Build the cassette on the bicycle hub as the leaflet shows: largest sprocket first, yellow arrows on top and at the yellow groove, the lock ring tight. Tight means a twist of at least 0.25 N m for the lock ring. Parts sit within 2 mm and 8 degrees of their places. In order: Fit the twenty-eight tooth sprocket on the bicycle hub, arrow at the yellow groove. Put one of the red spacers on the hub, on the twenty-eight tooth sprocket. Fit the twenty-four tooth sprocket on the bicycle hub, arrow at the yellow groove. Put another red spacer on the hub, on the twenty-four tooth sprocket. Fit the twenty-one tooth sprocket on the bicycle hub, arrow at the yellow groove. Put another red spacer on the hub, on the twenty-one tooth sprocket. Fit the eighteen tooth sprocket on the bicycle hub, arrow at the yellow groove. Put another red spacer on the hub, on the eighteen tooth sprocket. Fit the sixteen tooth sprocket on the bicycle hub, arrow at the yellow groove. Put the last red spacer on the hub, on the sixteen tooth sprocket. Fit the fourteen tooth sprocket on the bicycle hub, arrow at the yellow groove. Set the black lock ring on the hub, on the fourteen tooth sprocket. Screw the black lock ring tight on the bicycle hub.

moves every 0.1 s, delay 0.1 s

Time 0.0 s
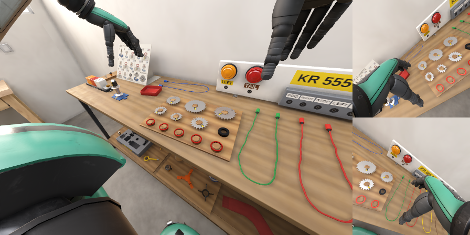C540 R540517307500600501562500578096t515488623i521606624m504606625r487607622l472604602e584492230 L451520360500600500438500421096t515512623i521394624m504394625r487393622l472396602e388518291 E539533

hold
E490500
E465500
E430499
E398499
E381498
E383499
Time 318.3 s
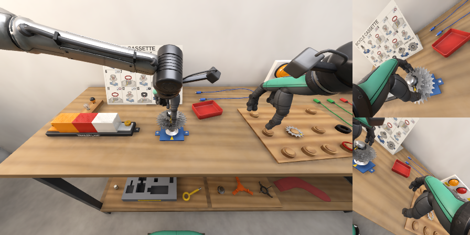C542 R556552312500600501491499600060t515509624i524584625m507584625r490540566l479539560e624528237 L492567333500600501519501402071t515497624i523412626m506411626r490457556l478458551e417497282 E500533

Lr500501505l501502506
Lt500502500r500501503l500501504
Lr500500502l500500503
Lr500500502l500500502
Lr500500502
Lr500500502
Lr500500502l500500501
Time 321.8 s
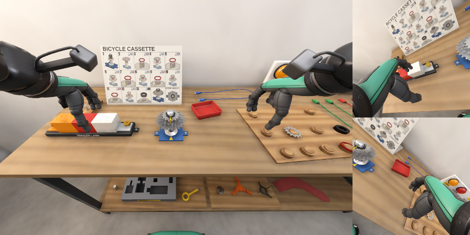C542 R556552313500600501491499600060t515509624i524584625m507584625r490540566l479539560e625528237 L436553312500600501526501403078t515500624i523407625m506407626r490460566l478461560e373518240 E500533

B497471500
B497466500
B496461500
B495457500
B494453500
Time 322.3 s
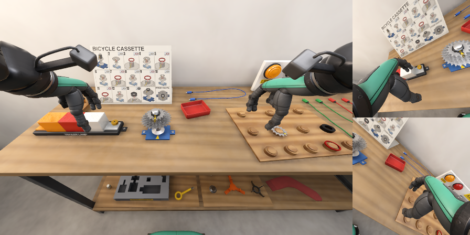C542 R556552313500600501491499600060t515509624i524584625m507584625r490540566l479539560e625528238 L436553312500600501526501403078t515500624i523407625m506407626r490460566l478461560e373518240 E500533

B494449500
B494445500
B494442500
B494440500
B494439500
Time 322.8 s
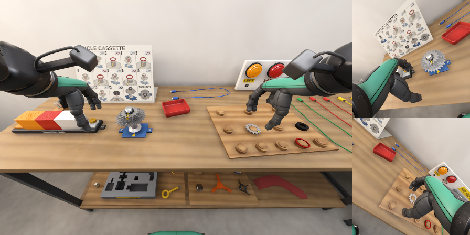C542 R556552313500600501491499600060t515509624i524584625m507584625r490540566l479539560e625528238 L436553312500600501526501403078t515500624i523407625m506407626r490460566l478461560e373518240 E500533

B494437500
B493437500
B493437500
B493438500
B494439500
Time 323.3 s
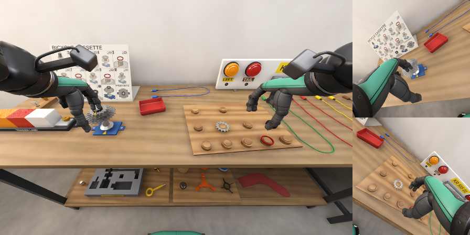C542 R556552313500600501491499600060t515509624i524584625m507584625r490540566l479539560e624528237 L436553312500600501526501403078t515500624i523407625m506407626r490460566l478461560e372518240 E500533

B494440500
B494443499
B494446499
B494449500
B495452501
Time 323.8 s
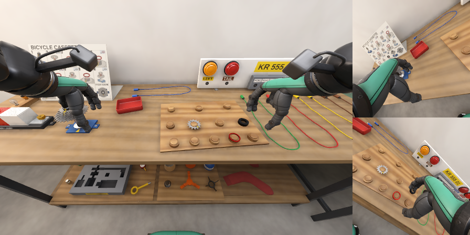C542 R556553313500600501491499600060t515509624i524584625m507584625r490540566l479539560e624528237 L436553312500600501526501403078t515500624i523407625m506407626r490460566l478461560e372518240 E500533

B496457500
B496462500
B496467500
B497473500
B498478500
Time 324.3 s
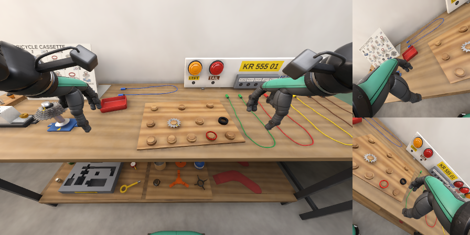C542 R556553313500600501491499600060t515509624i524584625m506584625r490540566l479539560e624528237 L436553312500600501526501403078t515500624i523407625m506407626r490460566l478461560e372518240 E500533

B499484500
B499490500
B499496500
hold
hold
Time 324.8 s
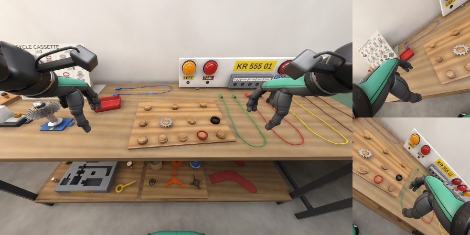C542 R556553313500600501491499600060t515509624i524584625m507584625r490540566l479539560e624528237 L436553312500600501526501403078t515500624i523407625m506407626r490460566l478461560e372518240 E500533

hold
R501500500
hold
hold
hold
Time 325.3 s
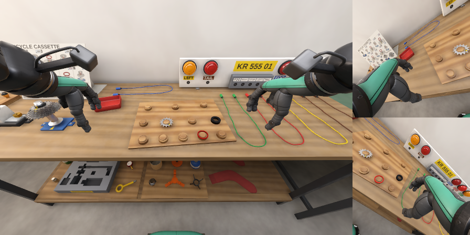C542 R556552313500600501491499600060t515509624i524584625m507584625r490540566l479539560e624528237 L436553312500600501526501403078t515500624i523407625m506407626r490460566l478461560e372518240 E500533

R489504502
R477510504
R464516507
R457521510
R453529514
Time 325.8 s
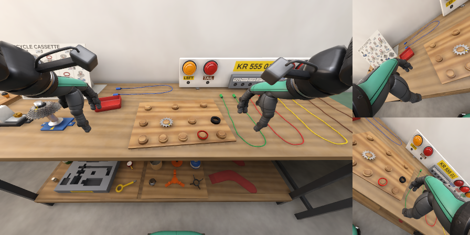C542 R548556314500600501491499600060t515509624i524584625m506584625r490540566l479539560e622527245 L436553312500600501526501403078t515500624i523407625m506407626r490460566l478461560e372518240 E500533

R454536518
R462539520e477504541
R472538520
R482531517
R488524513
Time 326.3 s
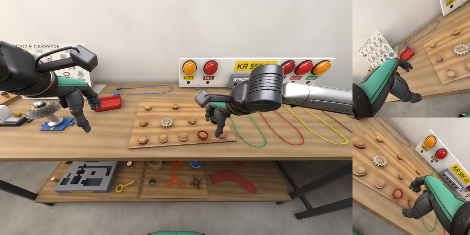C542 R528573323500600500491500600060t515509624i524584625m506584625r490540566l479539560e611528267 L436553312500600501526501403078t515500624i523407625m506407626r490460566l478461560e372518240 E500533

R494513507
R498505503
hold
hold
hold
hold
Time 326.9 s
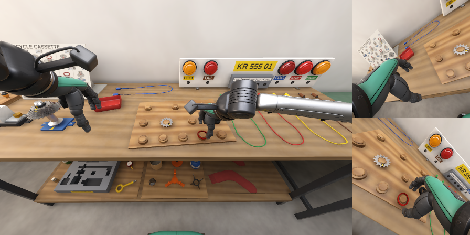C542 R524580326500600501491499600060t515509624i524584625m506584625r490540566l479539560e608530272 L436553312500600501526501403078t515500624i523407625m506407626r490460566l478461560e372518240 E500533

R499507500
R497514500501501500500
R497518500
R498516500
R500513500
R500509500
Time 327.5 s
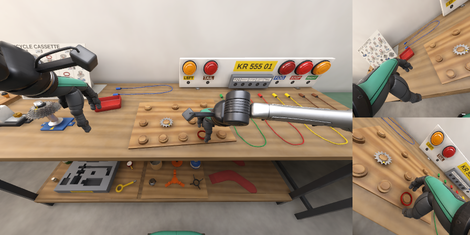C542 R523586327500600502492498600060t515509624i524584625m506584625r490540566l479539560e607533272 L436553312500600501526501403078t515500624i523407625m506407626r490460566l478461560e372518240 E500533

R500505500
hold
hold
hold
Rt500506500i500495500m500495500
hold
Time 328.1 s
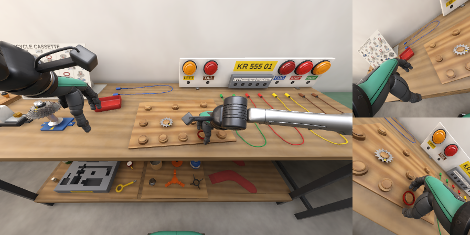C542 R523589327500600502492498600060t515509624i524584625m506584625r490540566l479539560e607534273 L436553312500600501526501403078t515500624i523407625m506407626r490460566l478461560e372518240 E500533

Ri500495500m500495500
Rt500504500i500495500m500495500
Rt500504500i500495500m500495500
Rt500504500i500495500m500495500
Rt500504500i500495500m500495500
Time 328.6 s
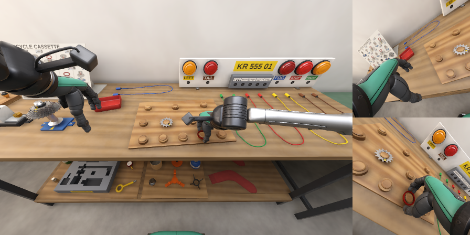C542 R523589327500600502492498600044t515517624i524575625m506576626r490540566l479539560e607534273 L436553312500600501526501403078t515500624i523407625m506407626r490460566l478461560e372518240 E500533

Rt500504500i500495500m500495500
Rt499500500i500495500m500495500
Rt500501500i499500500m500499500
Rt500507499i499499500m500498499r500500499l500500498
Rt501510499r500500497l500500497
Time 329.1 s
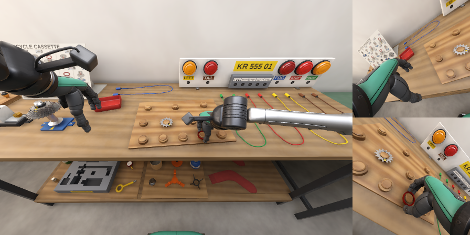C542 R523589327500600502492498600040t515517625i524572625m506572626r490540566l479539560e607534273 L436553312500600501526501403078t515500624i523407625m506407626r490460566l478461560e372518240 E500533

Ri500496500m500496499
Ri500495499r500500497l501500497
Rm500495499r500500497
Rl501501498
Rr500500497l500500498
hold
R500498499r500501498l500501498
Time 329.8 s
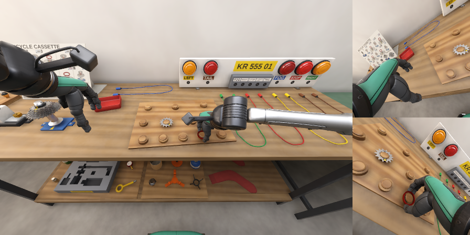C542 R523589327500600502492498600038t515519625i524572625m507572626r490540560l479540554e607534273 L436553312500600501526501403078t515500624i523407625m506407626r490460566l478461560e372518240 E500533

R500496499
R500494500
R500492500r499501499l500501499
R500490500
R500486500
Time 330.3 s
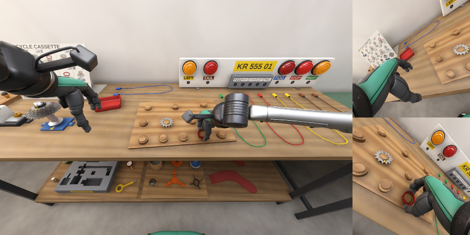C542 R523586326500600502492498600038t515519625i524572625m507572626r490541558l479541553e607533273 L436553312500600501526501403078t515500624i523407625m506407626r490460566l478461560e372518240 E500533

R500480500
R503473502 L506501501
R509466505 L515504504
R518460509 L527507507
R528457512 L538510510
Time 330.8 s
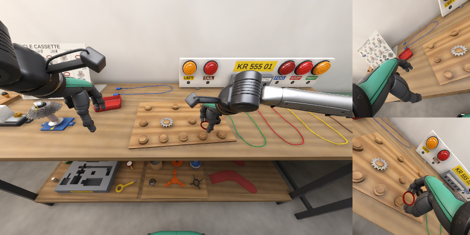C542 R526573328500600502492498600038t515519625i524572625m507572626r490541558l478541552e608529271 L440554314500600501526501403078t515500624i523407625m506407626r490460566l478461560e374516243 E500533

R538459513e516488477 L547512513e530468541
R546466511e518492471 L553514516e539468546
R548474508 L555517519e545474548
R545480506 L553521524e548484547
R538486504 L547525531e547494543
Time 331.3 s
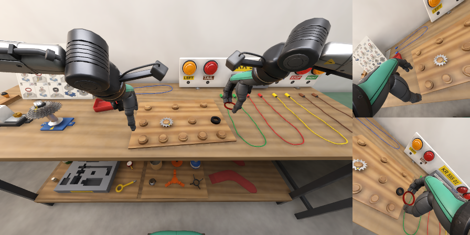C542 R546556333500600502492498600038t515519625i524572625m507572626r490541558l478541552e616525259 L465561322499600501526501403078t515500624i523407625m506407626r490460566l478461560e390501264 E500533

R530490503 L540529537e544504539
R519493502 L532528538e538509532
L526526536e532513526
L519522530501500499500e524513519
R499500499 L514517524e519511514
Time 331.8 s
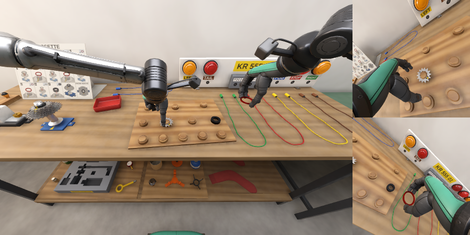C542 R557552334500600502492498600038t515519625i524572625m507572626r490541558l478541552e620525252 L483575339499600500526501403078t515500624i523407625m506407626r490460566l478461560e411502282 E500533

L508510516e512506508
R500500499 L504505507
hold
L499499500
hold
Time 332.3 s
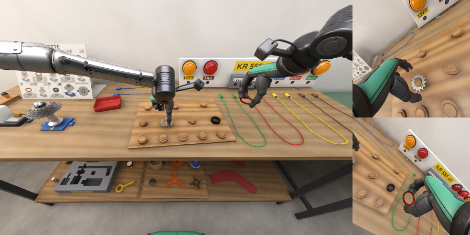C542 R557552334500600502492498600038t515519625i524572625m507572626r490541558l478541552e620526252 L486579345500600501526501403078t515500624i523407625m506407626r490460566l478461560e418506287 E500533

hold
hold
L499505501500495500500
L498511502500490500500
L498517503500486500500
L498517502500486500500
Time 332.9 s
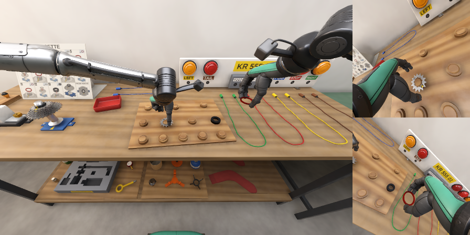C542 R557552334500600502492498600038t515519625i524572625m507572626r490541558l478541552e620526252 L486581345500600501532501405078t515500624i523407625m506407626r490460566l478461560e419507288 E500533

L499516501500489500500
L499513500
L499510500500498500500
L500507500
L500504500
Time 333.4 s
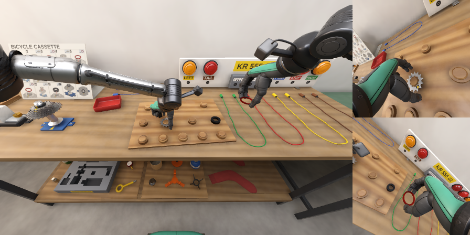C542 R557552334500600502492498600038t515519625i524572625m507572626r490541558l478541552e620526252 L485589346500600501546501411078t515500624i523407625m506407626r490460566l478461560e423511290 E500533

hold
L500500499
hold
Lt500497500i500504500m500503500
Lt500495500i500506500m500505500
Lt500495500i500506500
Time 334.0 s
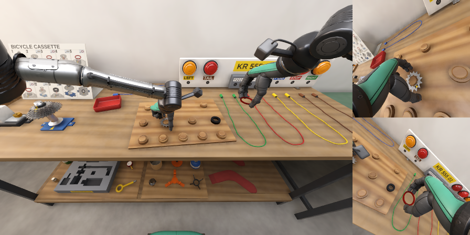C542 R557552334500600502492498600038t515519625i524572625m507572626r490541558l478541552e620526252 L485590346500600501546501411077t515499624i523407625m506407626r490460566l478461560e423511291 E500533

Lt500495500i500506500m500505500
Lt500495500i500506500m500505500
Lt500495500i500506500m500505500
Lt500495500i500505500m500505500
Lt500495500i500505500m500505500
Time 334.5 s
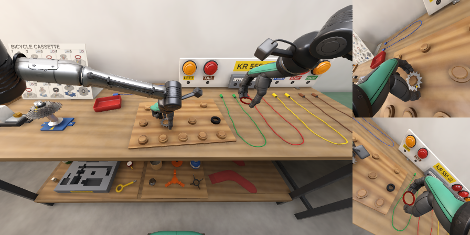C542 R557552334500600502492498600038t515519625i524572625m507572626r490541558l478541552e620526252 L485590346500600501546501411060t515492624i523417625m506415626r490460566l478461560e423511291 E500533

Lt500501500i501500500m500505500
Lt500501500m500505500
Lt500495500i500502500m500501499r500500499l501500499
Lt501489500i499504500m500502499r500500497l501500497
Lt501488500i499505500
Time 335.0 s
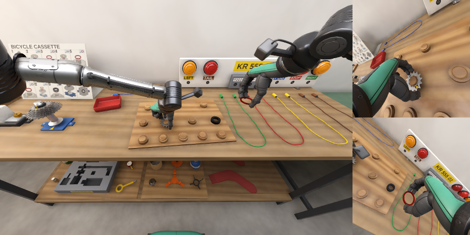C542 R557552334500600502492498600038t515519625i524572625m507572626r490541558l478541552e620526252 L485590346500600501546501411058t515492624i524419625m506420626r490460566l478461560e423511291 E500533

Lm500504500r500500497
Lt500491499m500505499r500500497l501499497
Li500506499
Lr500500497
L500499500r500500497l500500498
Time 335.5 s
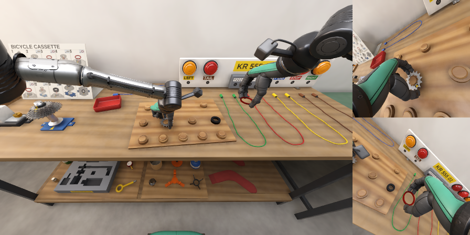C542 R557552334500600502492498600038t515519625i524572625m507572626r490541558l478541552e620526252 L485590346500600501546501411055t515489624i524419625m506419625r490460562l479460555e423511291 E500533

L500498500
L500496500i499504500r500499497l500500498
L500495500
L500494500e502493498
L500492500m500504500r500499498l500499499e500494498
